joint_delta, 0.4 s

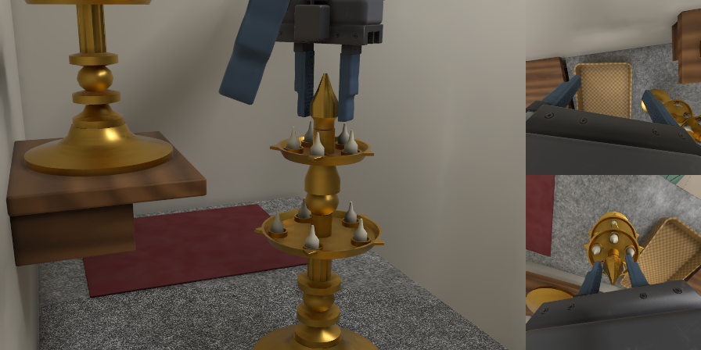R joints 77 41 -93 115 76 -84 -148, 665 -102 1092, 0 0 -100, -68 73 0, 42. L joints 51 33 -51 109 42 -102 41, 803 142 1155, 35 5 -93, -19 -97 -13, 110. Torso joints 915. Base. Camera 876 545 1205, -20 -94 -27, -98 21 0

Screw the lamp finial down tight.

R500500500499501500497458 B500500500
